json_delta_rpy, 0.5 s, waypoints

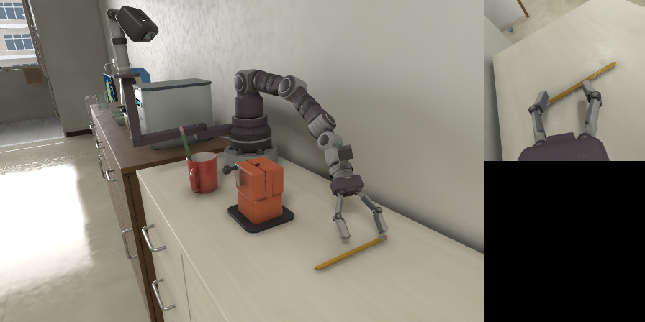R 495 -50 34, 73 -23 -64, -32 -95 -2, 60. Camera 822 -458 357, -83 43 -35, 47 88 -5

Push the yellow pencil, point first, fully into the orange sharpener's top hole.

{"arm": {"position": {"x": -0.1, "y": -21.5, "z": -18.3}, "rotation": {"roll": 0.7, "pitch": 2.8, "yaw": -0.5}}}
